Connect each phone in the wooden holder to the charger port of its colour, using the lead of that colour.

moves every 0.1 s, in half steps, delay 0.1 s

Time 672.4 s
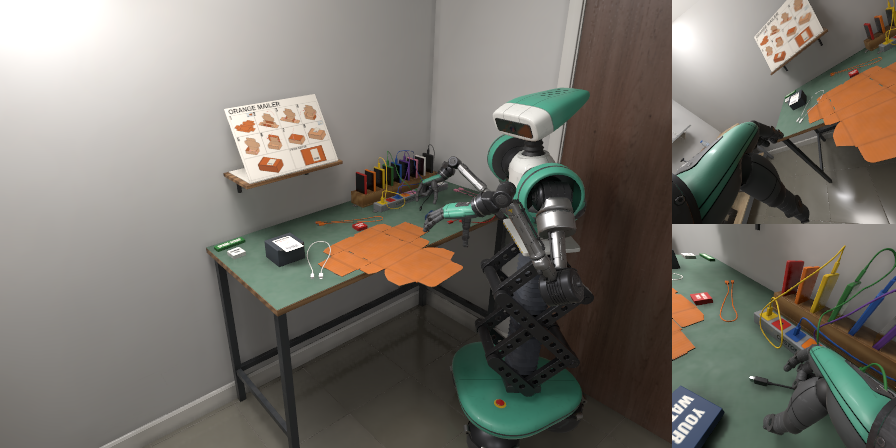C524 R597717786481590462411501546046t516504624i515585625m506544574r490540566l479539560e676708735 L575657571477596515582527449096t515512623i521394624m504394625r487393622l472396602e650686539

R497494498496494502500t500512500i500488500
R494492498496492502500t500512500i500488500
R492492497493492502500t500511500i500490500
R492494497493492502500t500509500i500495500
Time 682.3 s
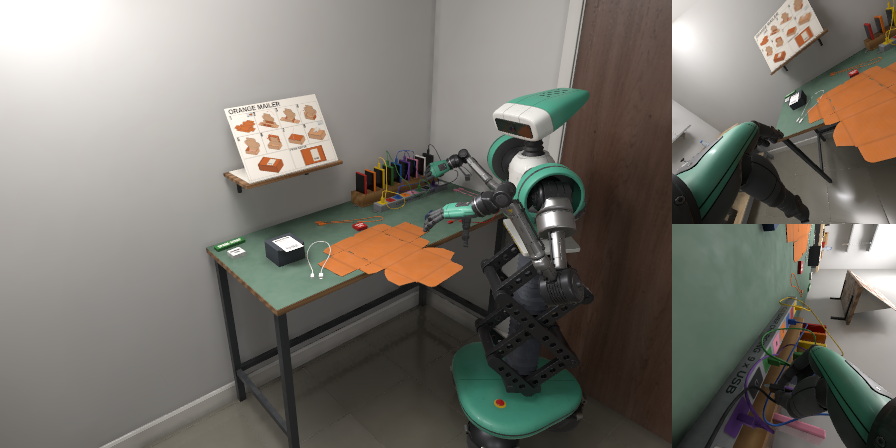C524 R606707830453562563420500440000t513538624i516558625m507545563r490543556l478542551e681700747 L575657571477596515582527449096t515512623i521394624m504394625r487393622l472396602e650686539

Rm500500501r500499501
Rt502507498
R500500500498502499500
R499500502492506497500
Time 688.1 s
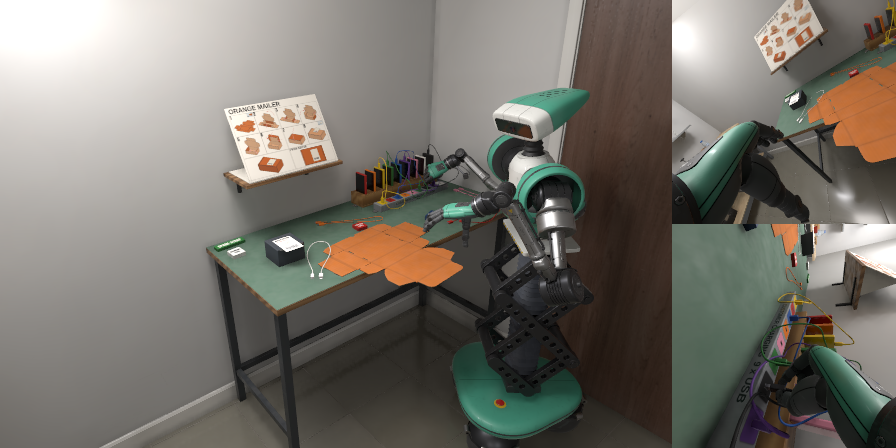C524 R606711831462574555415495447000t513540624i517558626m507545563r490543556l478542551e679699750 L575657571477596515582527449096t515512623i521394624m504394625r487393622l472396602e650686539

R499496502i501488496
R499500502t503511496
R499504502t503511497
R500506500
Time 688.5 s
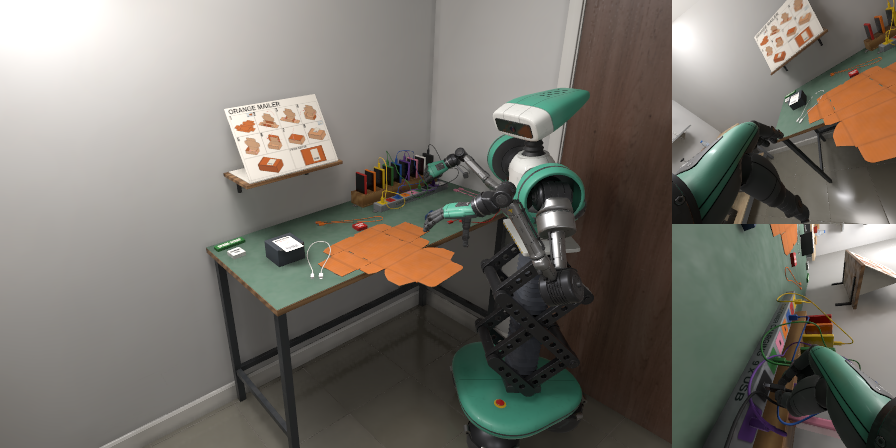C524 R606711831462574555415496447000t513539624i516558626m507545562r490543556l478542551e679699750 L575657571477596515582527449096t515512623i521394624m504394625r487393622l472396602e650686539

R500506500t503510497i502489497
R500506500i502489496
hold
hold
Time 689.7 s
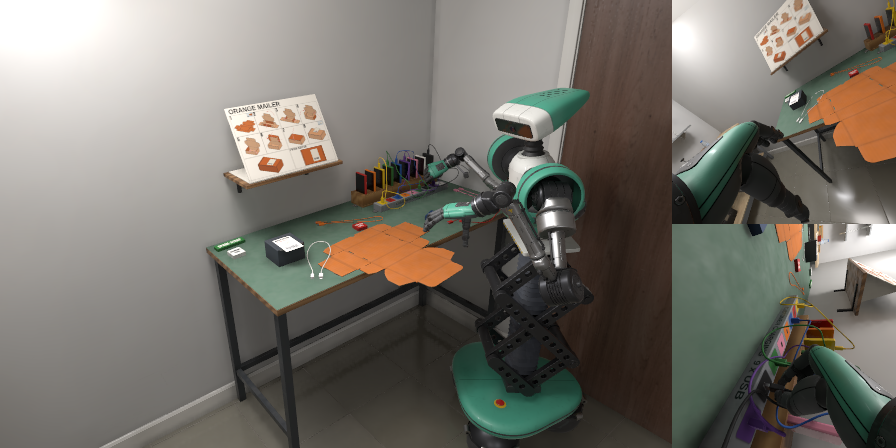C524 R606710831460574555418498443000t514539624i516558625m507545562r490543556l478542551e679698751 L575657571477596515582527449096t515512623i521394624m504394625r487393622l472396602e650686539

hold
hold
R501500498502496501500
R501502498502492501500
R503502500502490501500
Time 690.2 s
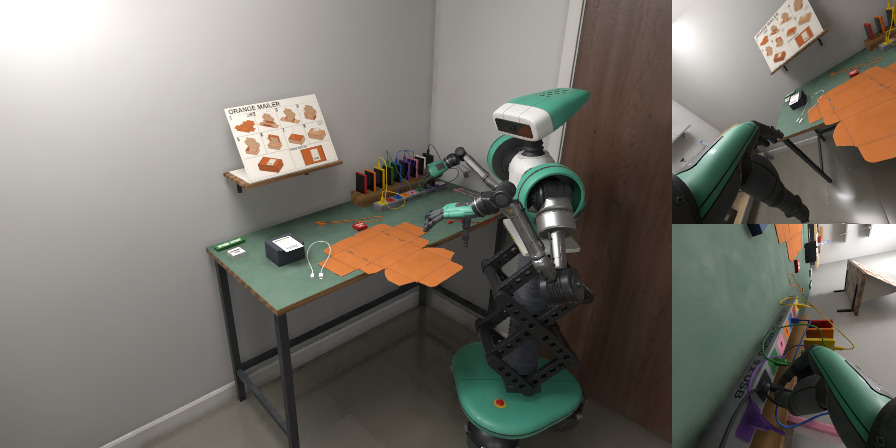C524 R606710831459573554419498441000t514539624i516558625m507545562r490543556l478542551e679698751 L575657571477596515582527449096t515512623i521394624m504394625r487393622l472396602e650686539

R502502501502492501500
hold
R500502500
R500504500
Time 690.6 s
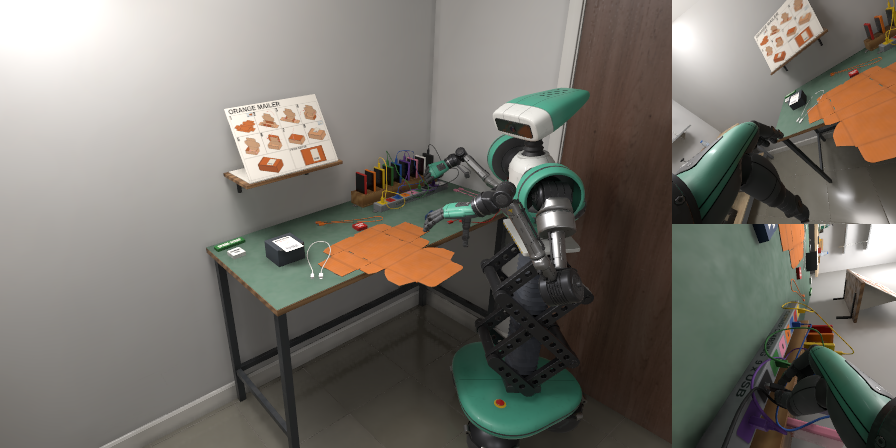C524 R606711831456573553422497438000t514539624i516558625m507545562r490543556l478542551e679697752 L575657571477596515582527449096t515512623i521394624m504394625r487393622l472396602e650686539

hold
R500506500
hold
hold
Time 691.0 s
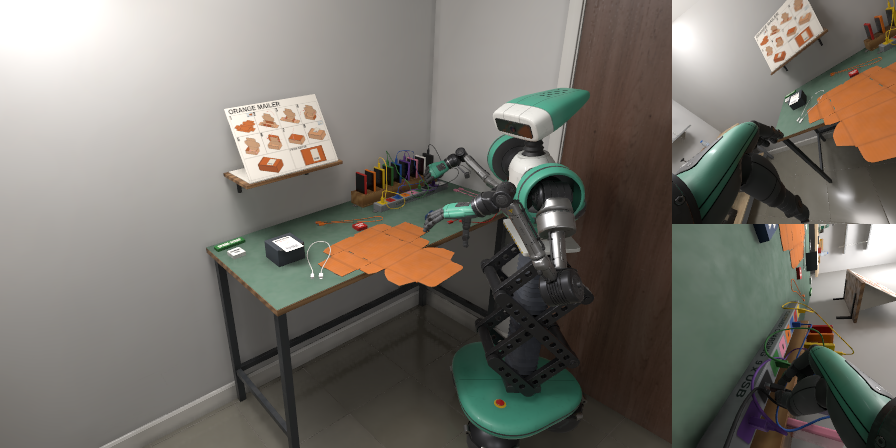C524 R606711831456572553422498438000t513539624i516558625m507545562r490543556l478542551e679697752 L575657571477596515582527449096t515512623i521394624m504394625r487393622l472396602e650686539

R502506501
hold
hold
hold
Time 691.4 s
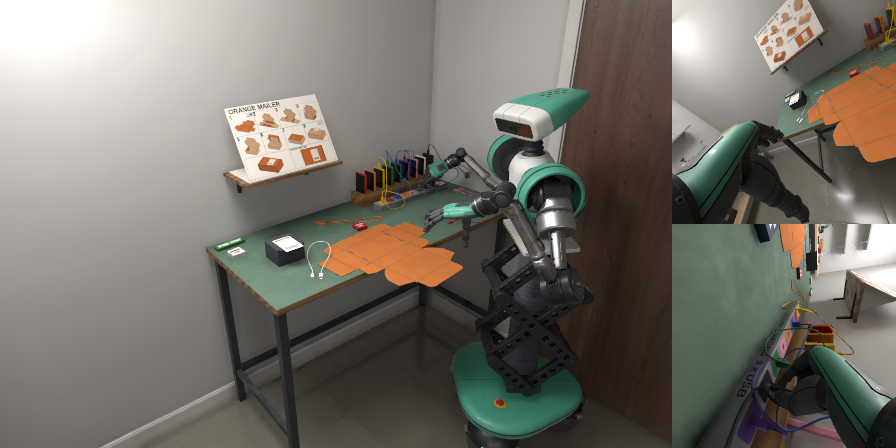C524 R606711831456572553422498438000t513539624i516558625m507545562r490543556l478542551e679697752 L575657571477596515582527449096t515512623i521394624m504394625r487393622l472396602e650686539

R500508500500502500500t504516494i503484494m500500501
R500510500t504520492i503480492
R500512500i503479492
hold
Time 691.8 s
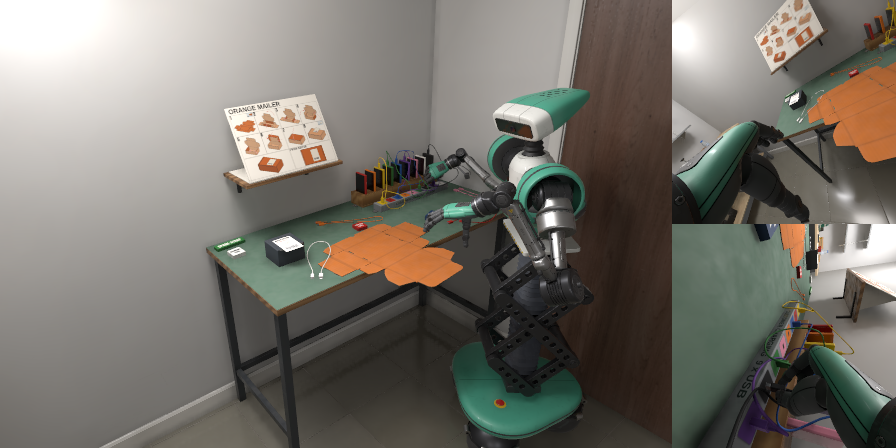C524 R606711831456572554421497439000t512540624i516558625m507545563r490543556l478542551e679698751 L575657571477596515582527449096t515512623i521394624m504394625r487393622l472396602e650686539

R502514501
hold
R502514501
hold
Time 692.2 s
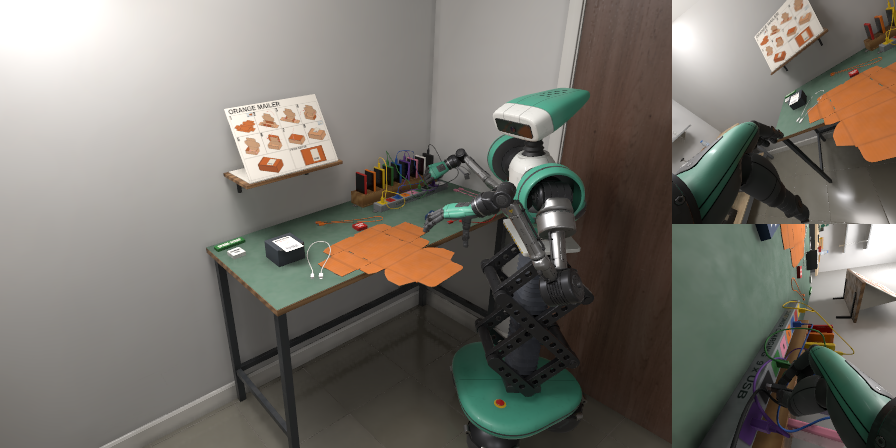C524 R606712831455571554421497438000t511541624i516558626m507545563r490543556l478542551e679698751 L575657571477596515582527449096t515512623i521394624m504394625r487393622l472396602e650686539

hold
R504508501500500503500
R507506500504500508500t506517494i504481492m500500499
R508506499506500515500t505516494i503482493
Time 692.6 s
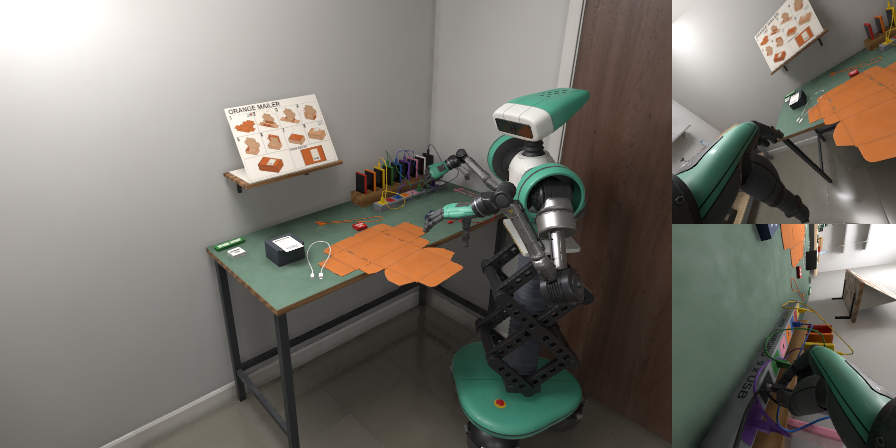C524 R606711830453569555421496438000t512541624i516559626m507545563r490543556l478542551e679699750 L575657571477596515582527449096t515512623i521394624m504394625r487393622l472396602e650686539

R508506499507500518500t505515495
R508508499507500518500t504514495i501482493
R508508499506500515500i503483494
R506508499506500509500
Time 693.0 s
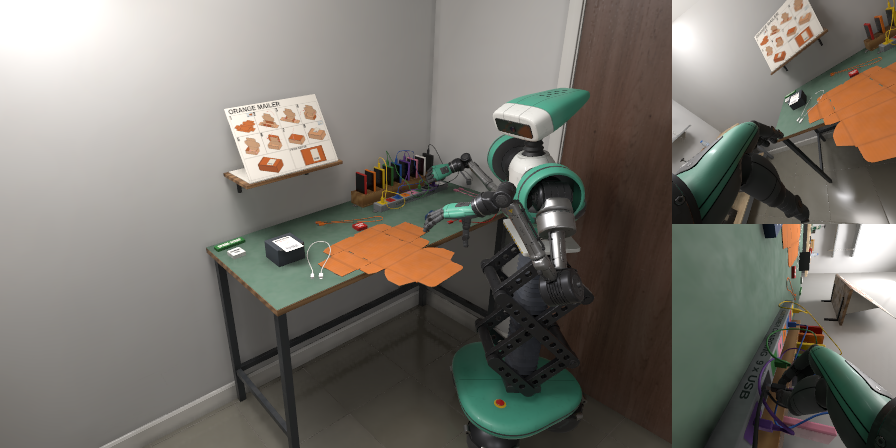C524 R607712830445560558422489438000t512541624i516559626m507545562r490543556l478542551e679702745 L575657571477596515582527449096t515512623i521394624m504394625r487393622l472396602e650686539

R503506500502500504500t504514495
hold
hold
hold
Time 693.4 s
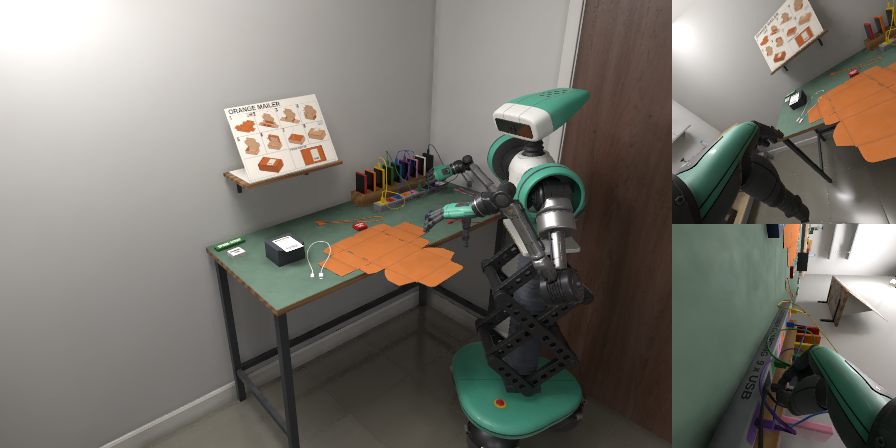C524 R607712830444558559423488438000t512541624i516559626m507545562r490543556l478542551e679703744 L575657571477596515582527449096t515512623i521394624m504394625r487393622l472396602e650686539

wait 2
R500508503t505522490i504475489m499500501
R500510503t507531485i507467483
R500514503497500500500t507531484i506466482
R503516502496500502500
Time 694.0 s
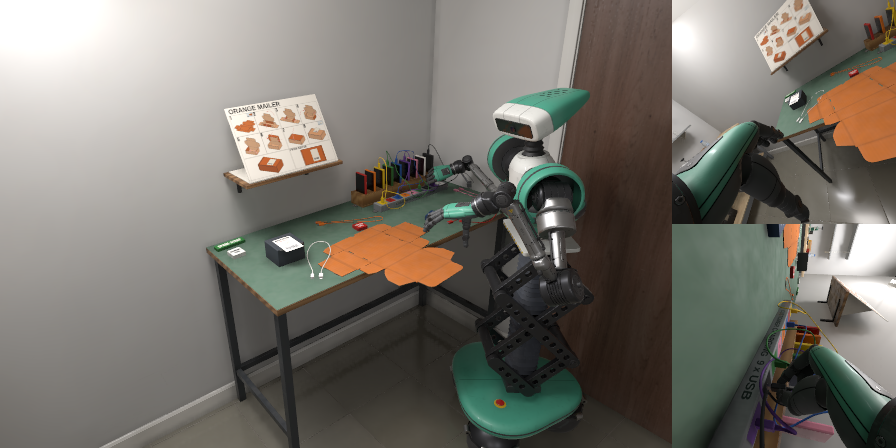C524 R607712830444558559423488438000t512542623i517559626m506545563r490543556l478542551e678703744 L575657571477596515582527449096t515512623i521394624m504394625r487393622l472396602e650686539

R505518504496498502500
R504520505496498502500
hold
hold
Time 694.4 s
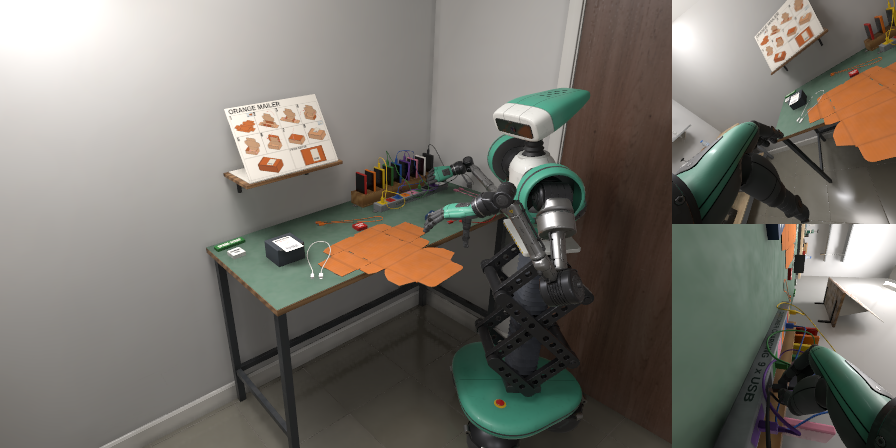C524 R607713830441557557424485437000t510543622i516559626m506545563r490543556l478542551e678703744 L575657571477596515582528449096t515512623i521394624m504394625r487393622l472396602e650686539

R501516506497502498500
hold
hold
R504518508t510531483i508463479
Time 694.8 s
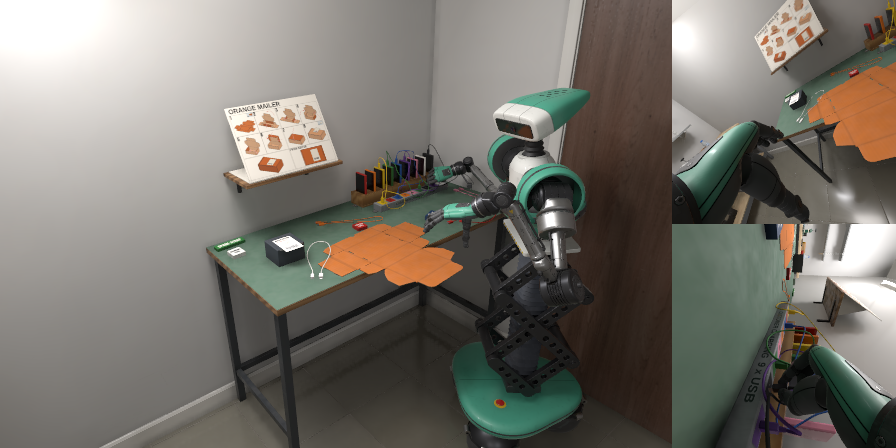C524 R607713830441558557424484437000t510543622i516559626m506545563r490543556l478542551e678703744 L575657571477596515582528449096t515512623i521394624m504394625r487393622l472396602e650686539

R506518509t510532482i508461478
R504520511t510533481i508461477
R504522511497500498500
R504526511496500499500
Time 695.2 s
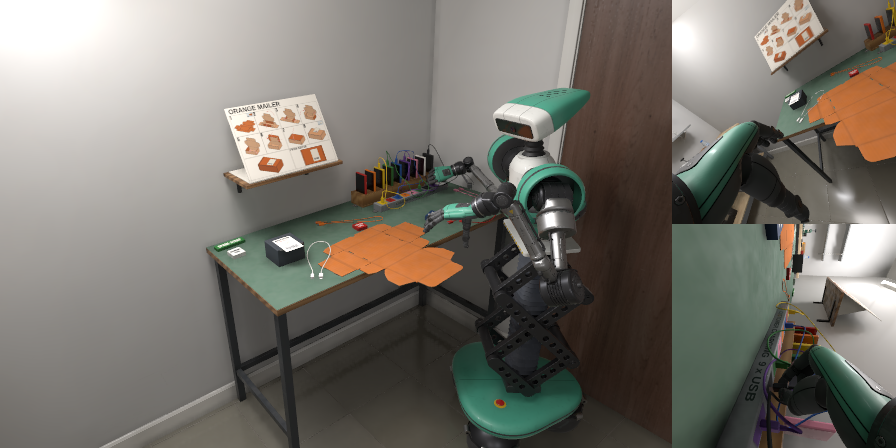C524 R608713830441558557424484437000t510545622i515561626m506545563r490543556l478542551e678703744 L575657571477596515582528449096t515512623i521394624m504394625r487393622l472396602e650686539

R504526511
R504524511
Rt512527484i508457476
R504516508
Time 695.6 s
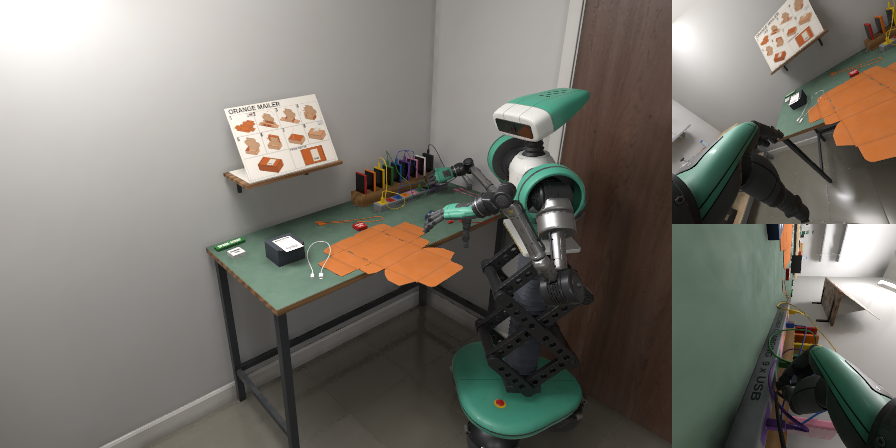C524 R608715830440558555425482437000t507551619i516564627m506545563r490543556l478542551e678703744 L575657571477596515582527449096t515512623i521394624m504394625r487393622l472396602e650686539

hold
hold
hold
R504510508t512522489i508458479m500500499
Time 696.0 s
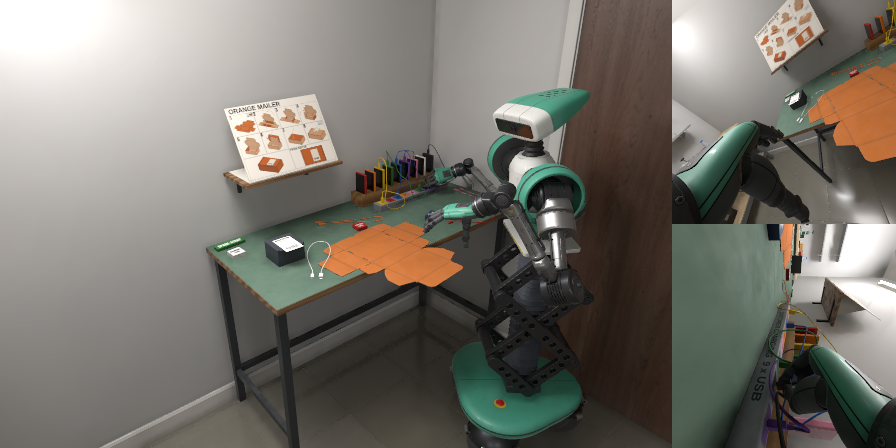C524 R608715830440558555425482437000t507551619i516564627m506545563r490543556l478542551e678703744 L575657571477596515582528449096t515512623i521394624m504394625r487393622l472396602e650686539

R502504507501502496500t511515494i506465485
R502500504504502495500t510509497i504471489
R500498503504502495500t509507498i504475491
R499496502504502495500t509506498i503478493
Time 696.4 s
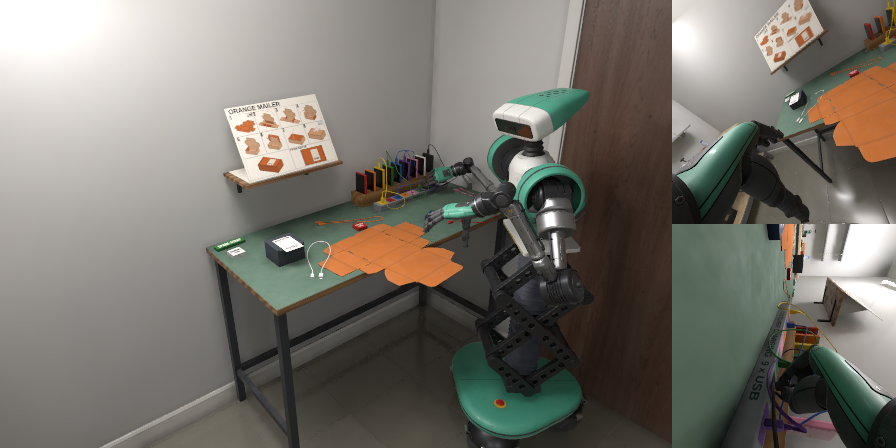C524 R608714830442558557424485437000t509547621i517563627m506545562r490543556l478542551e678703744 L575657571477596515582527449096t515512623i521394624m504394625r487393622l472396602e650686539

R497496500504502495500t507505499i501481494
R498498499504502495500t506506499i501483495
R498498499t506507498i502485495
Ri502487496
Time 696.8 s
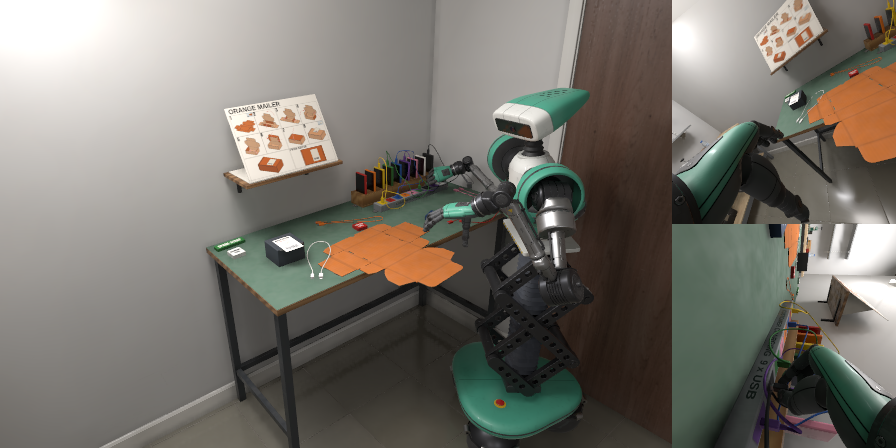C524 R608713830444559558423488438000t510541624i515560626m506545562r490543556l478542551e679703744 L575657571477596515582527449096t515512623i521394624m504394625r487393622l472396602e650686539

Rt505508498
Rm500500501
Rt505508498i502488496
Rt505508498
Rt505503499i501493498m500500502r500499502l500499501
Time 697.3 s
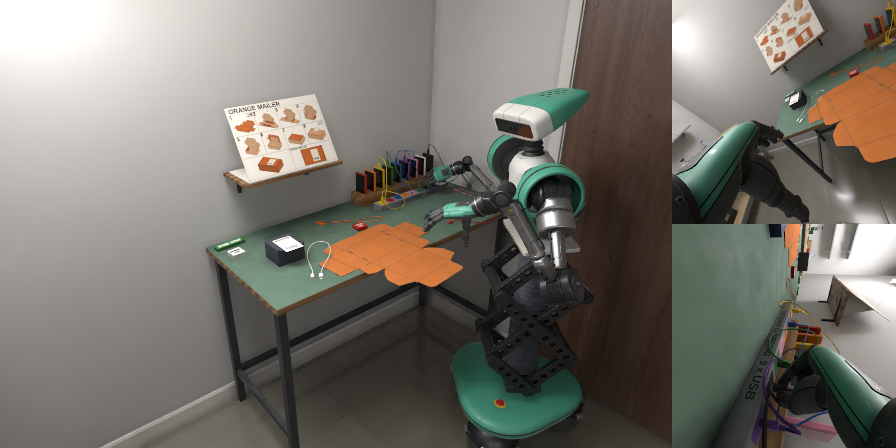C524 R607713830444559558423488438000t511540624i516559626m506545563r490543556l478542551e679703744 L575657571477596515582527449096t515512623i521394624m504394625r487393622l472396602e650686539

Rt504493500i499502499m500499504r500497506l501498505
Rt503487500i498508499m500499509r500498508l501497506
Rt502487500i499509499m500499506r500499507l501498506
Ri499508500r500500504l500499504
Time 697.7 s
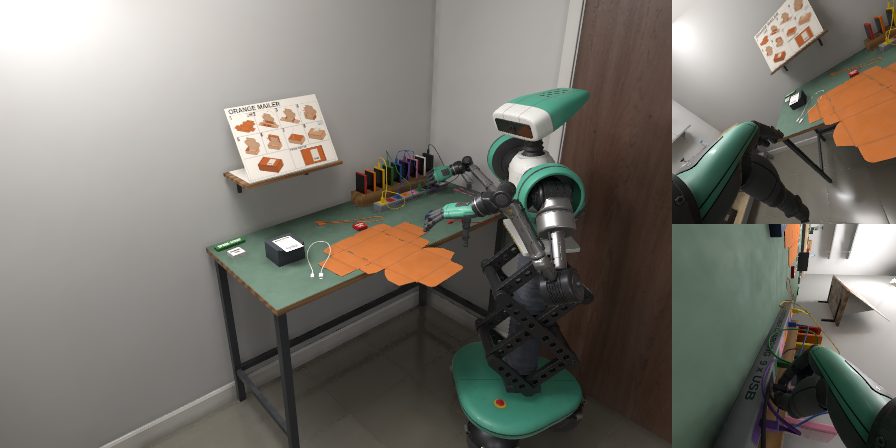C524 R607713830444559558423488438006t515532624i515563625m506543569r490541562l479539556e679703744 L575657571477596515582527449096t515512623i521394624m504394625r487393622l472396602e650686539

Rt500496500i500503500m500500502r500500502l500500502
Rm500500502r500500502l500500502
Rm500500502l500500501
Rm500500502
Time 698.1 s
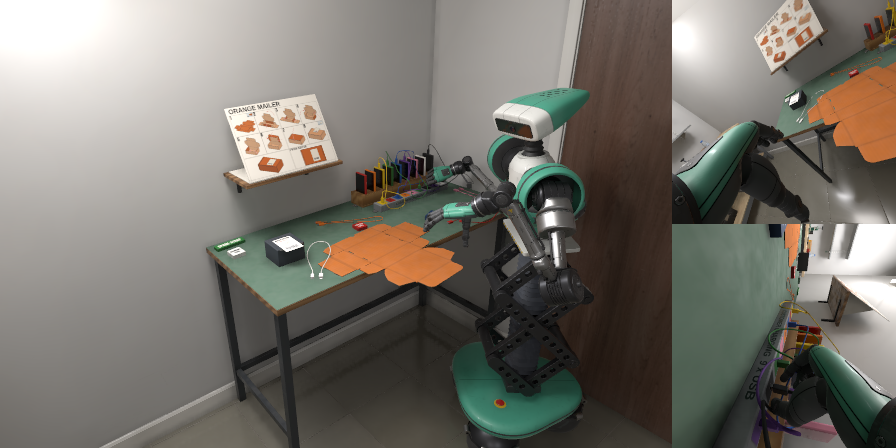C524 R607713830444559558423488438014t515526624i515568625m506543572r490541566l479539559e679703744 L575657571477596515582527449096t515512623i521394624m504394625r487393622l472396602e650686539

Rm500500502
R500498500
R501498498
R506492492
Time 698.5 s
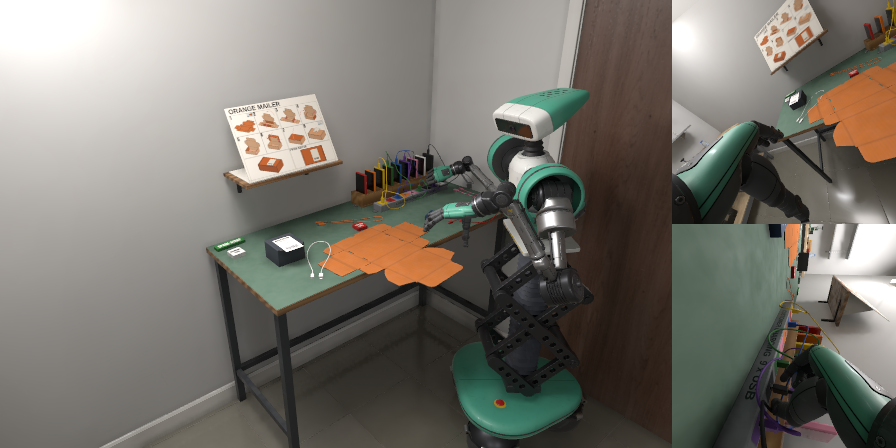C524 R607713830444559558423488438014t515526624i515568625m506543574r490541566l478539560e679703744 L575657571477596515582527449096t515512623i521394624m504394625r487393622l472396602e650686539

R512486481500502500500
R515480474501510498500
R517474470502518497500t500497500i499503500
R517472468504524498500t500491500i499509500
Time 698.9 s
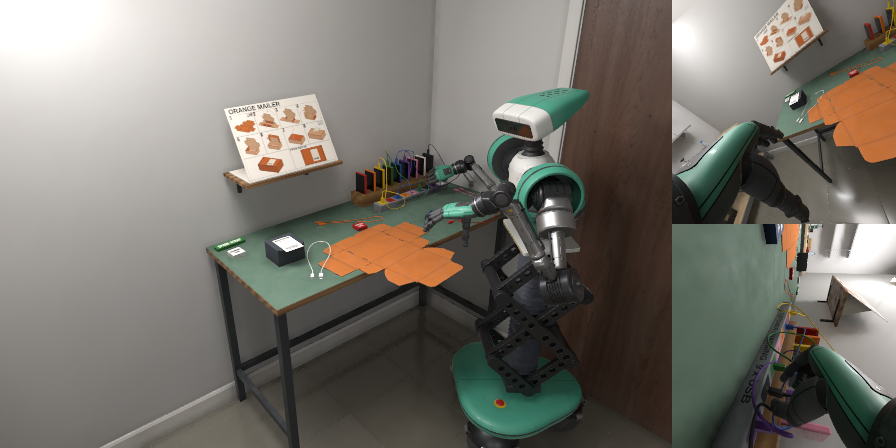C524 R610710826447559561420489441014t515526624i515568625m506543574r490541566l478539560e682705738 L575657572477596515582527449096t515512623i521394624m504394625r487393622l472396602e650686539

R513474470504528498500t500486500i500514500
R505478476504532498500t500483500i500517500
R500484483505534496500t500486500i500514500
R496486485505536496500i500508500
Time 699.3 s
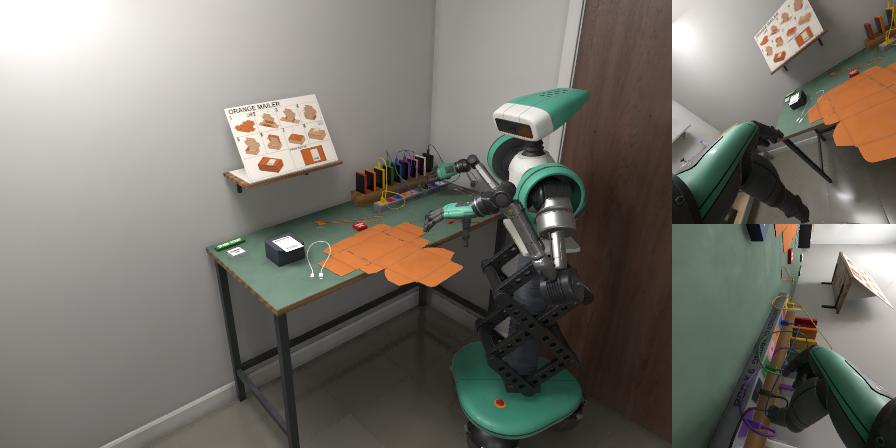C524 R613704821463558573409492460038t515510624i515584625m506543574r490541566l478539560e683709728 L575657571477596515582527449096t515512623i521394624m504394625r487393622l472396602e650686539

R496486485505538496500e476516455
R495486484505538496500e464516455
R496488485505538496500
R495488486505538496500
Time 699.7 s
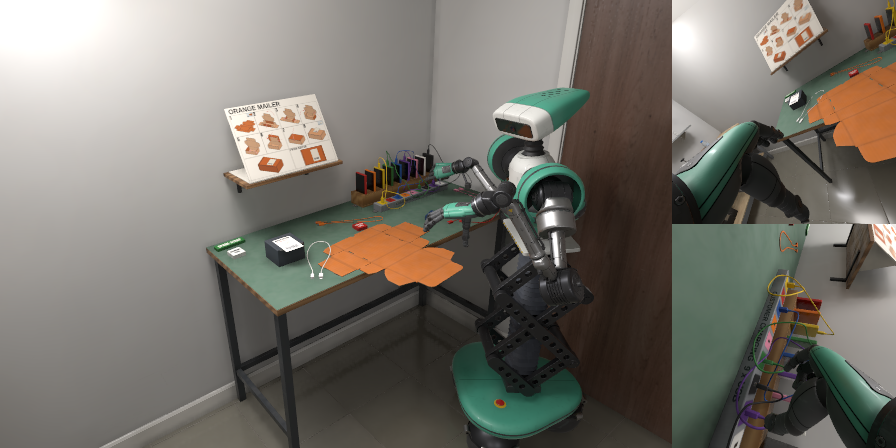C524 R613701818486555582401496485047t515504624i515589625m506543574r490541566l478539560e677712718 L575657571477596515582527449096t515512623i521394624m504394625r487393622l472396602e650686540

R497486488505538496500
R496486489506538495500e454508468
R496488489505538494500e466504479
R493490492504536495500e473502490
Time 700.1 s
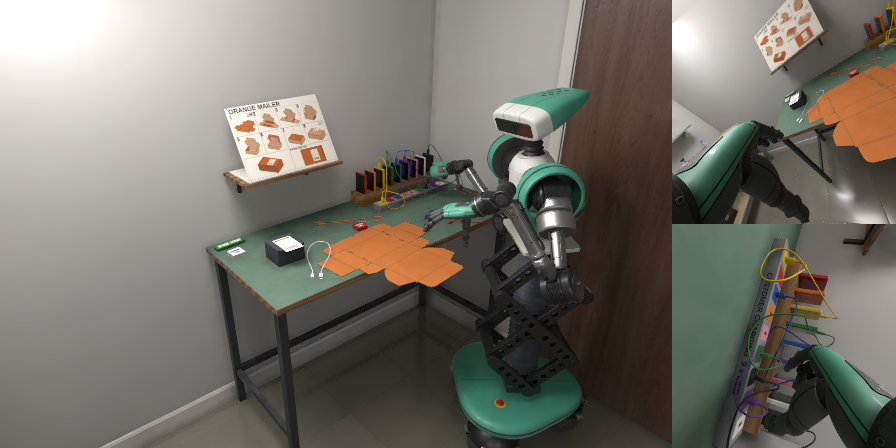C524 R613699815510552585401498513047t515504624i515589625m506543574r490541566l478539560e668714712 L575657571477596515582527449096t515512623i521394624m504394625r487393622l472396602e650686539

R491492496505532496500e475500496
R491496498505530496500e476500502
R491496498505530496500e477500508
R488494499505532496500e476498515
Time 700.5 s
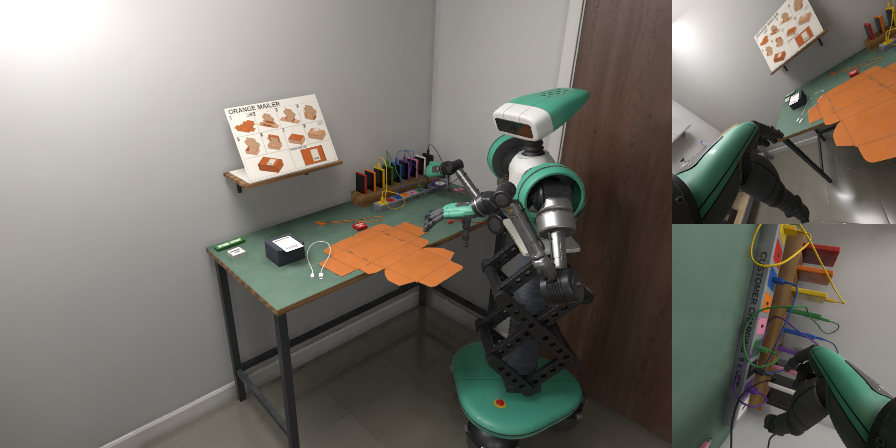C524 R612697814531549581407500536047t515504624i515589625m506543574r490541566l478539560e663714712 L575657571477596515582527449096t515512623i521394624m504394625r487393622l472396602e650686539

R488494499504532495500e479496522
R490494500504530495500e478494526
R490494500504530498500e480494530
R488494499504530498500e479494534
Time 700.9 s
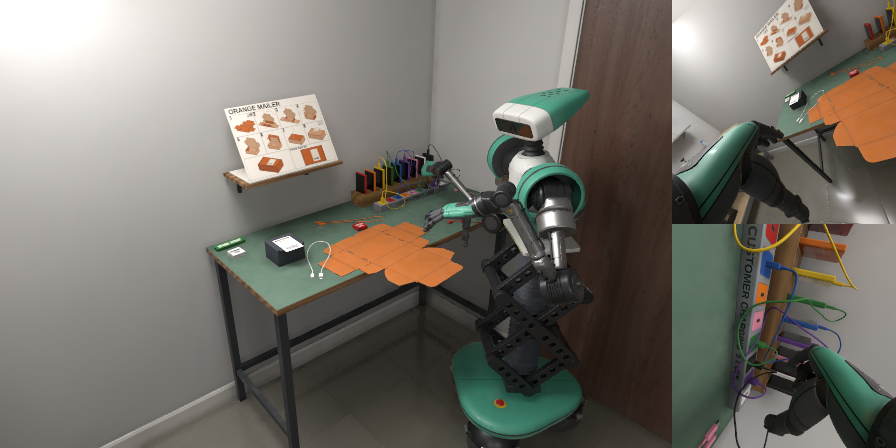C524 R610696814550546574417501556047t515504624i515589625m506543574r490541566l478539560e658713717 L575657571477596515582527449096t515512623i521394624m504394625r487393622l472396602e650686540

R487494500505530496500e478490539
R489496502504530495500e479488542
R490494500504530498500e476486542
R493496500504524498500e476488529
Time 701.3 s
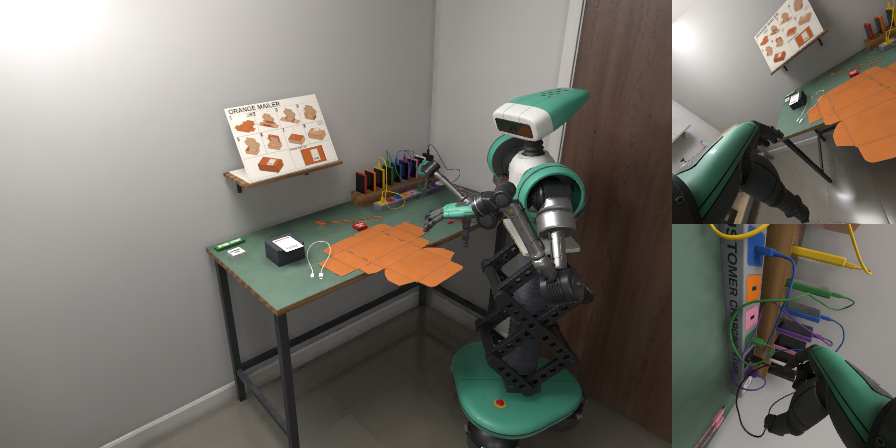C524 R608695813566542562431501573047t515504624i515589625m506543574r490541566l478539560e654711726 L575657571477596515582527449096t515512623i521394624m504394625r487393622l472396602e650686540

R494496501501518498500
R496498499501510498500
R498500499500504500500
hold
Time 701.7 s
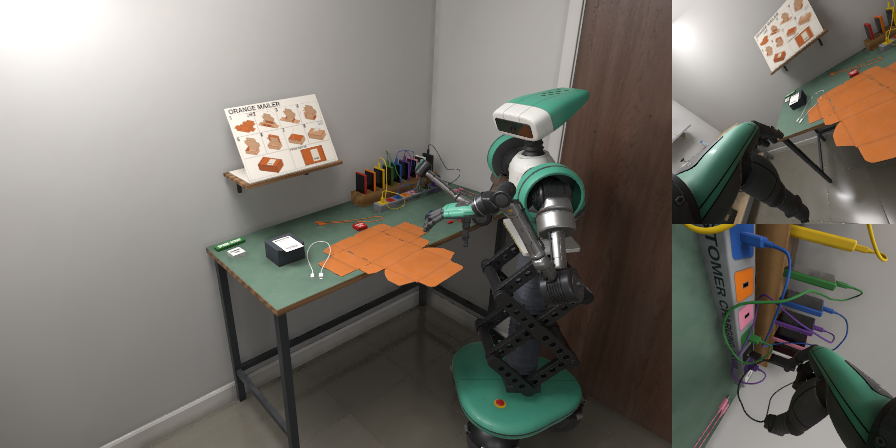C524 R607694813573540555440500580047t515504624i515589625m506543574r490541566l478539560e650709728 L575657571477596515582527449096t515512623i521394624m504394625r487393622l472396602e650686540

hold
Ri500501500
Rt500496500i500505500
Rt500490500i500511500
Rt500486499i500514498
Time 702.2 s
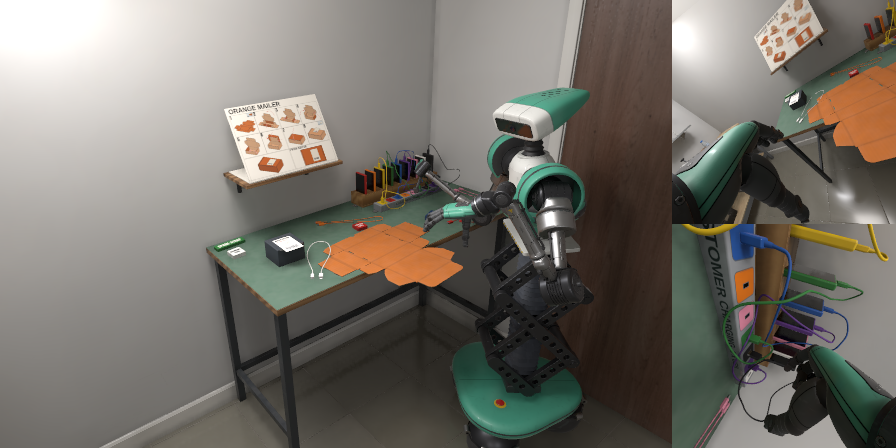C524 R607694813573541555440500580050t515502624i515592626m506543574r490541566l478539560e650709727 L575657571477596515582527449096t515512623i521394624m504394625r487393622l472396602e650686540

Rt500487499i500511498
hold
hold
hold
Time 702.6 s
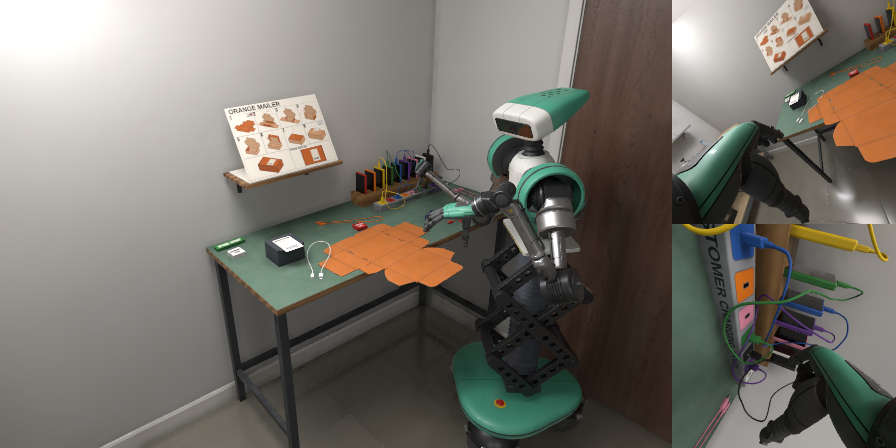C524 R607694813573541555440500580071t515488623i515606624m506543574r490541566l478539560e650709727 L575657571477596515582527449096t515512623i521394624m504394625r487393622l472396602e650686540

hold
R498500503499500502500t500511502i500495502
R498500506498500503500t500516501i500489502
R496502512498500503500t500516498i500489501
R495504514498500503500t500511493i500488498
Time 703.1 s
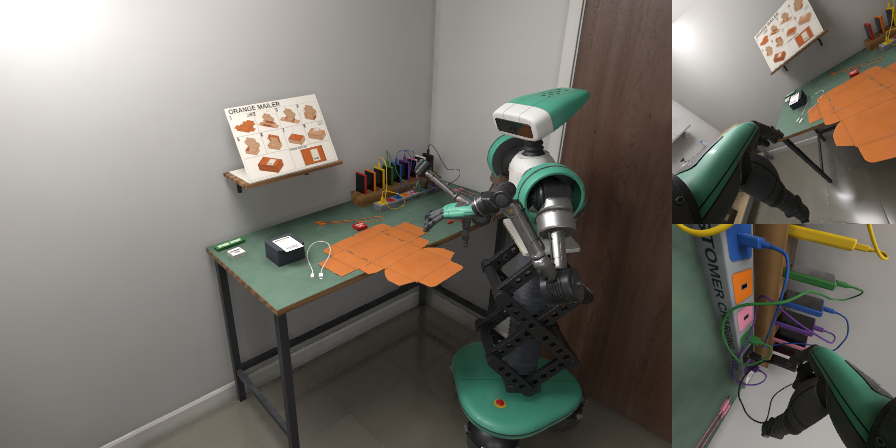C524 R607695814572543554440500580052t515502624i515596626m506543574r490541566l478539560e649709728 L575657571477596515582527449096t515512623i521394624m504394625r487393622l472396602e650686540

R492506517498500503500t500510487i500489492
R493508520498500503500t501510485i501487484
R490508523496500505500t501510489i501489485
R492510524t502512494i502490490
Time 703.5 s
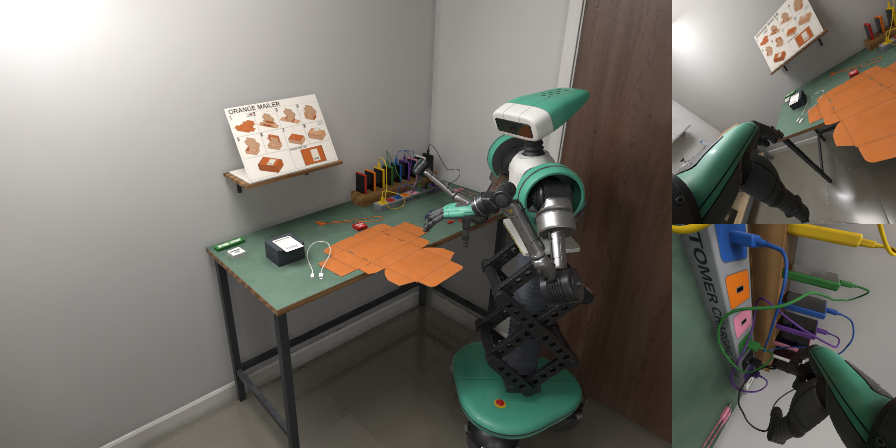C524 R605696818571546553440500580031t516515609i516579611m506543574r490541566l478539560e647708730 L575657571477596515582527449096t515512623i521394624m504394625r487393622l472396602e650686540

R493512522498500503500t501508498i501494498
R494512521496500505500t500501499i500498499m500500499r500500499l501500499
R494512521t500498499i500498499m500501500l501500500
R496514519498498503500t500501500i500496499
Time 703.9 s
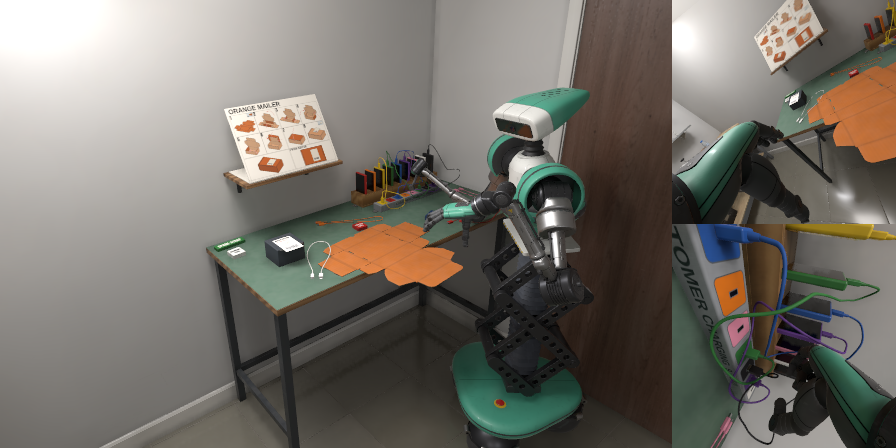C524 R604699823570549552440500580023t516521606i516574608m506543574r490541566l479539559e645707732 L575657571477596515582527449096t515512623i521394624m504394625r487393622l472396602e650686540

R497514518496498505500m500500501
R497514518
R498514516498500503500
R499516514496500505500t500503499i500497499m500500498r500500498l500501498
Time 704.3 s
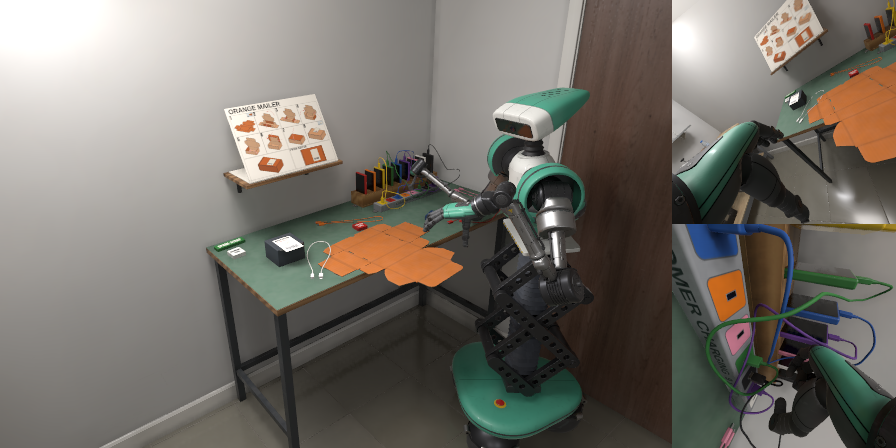C524 R603703827569551551440501580018t517523607i517570607m506544575r490541566l479539560e644706733 L575657571477596515582527449096t515512623i521394624m504394625r487393622l472396602e650686540

R500516513t500499500i500499500m500500499r500499500l499500500
R504516511t500501499i500498499m500500499l500500499
R506516509t500499500i500501500m500500501r500500501l500500501
R504518511t500501500
